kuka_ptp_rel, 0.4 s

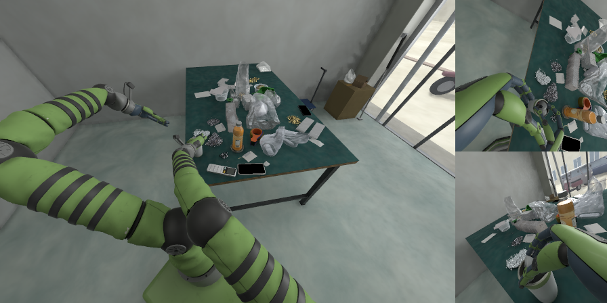R joints -86 88 -31 56 -54 33 165, 449 583 127, 36 73 -59, 92 -39 7, 47, tips 16 12 148, 23 74 145, 5 74 144. L joints -45 -37 -80 96 -20 60 45, 364 654 277, 39 -76 -52, -40 -65 64, 77, tips 15 5 144, 23 -87 144, 6 -87 144. Torso joints 380. Camera 35 49 741, 55 38 -74, 57 -82 0

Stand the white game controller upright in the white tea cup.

R: PTP_REL {A1 -0.03, A2 -0.95, A3 0.15, A4 0.46, A5 0.13, A6 0.11, A7 -0.70}
R: GRIP(71.7)
R: SET_thumb({thumb_x -0.4, thumb_y -12.6, thumb_z -2.9})
R: SET_index({index_x 0.0, index_y 9.2, index_z -0.5})
R: SET_middle({middle_x 0.0, middle_y 8.3, middle_z 0.0})
L: GRIP(77.9)
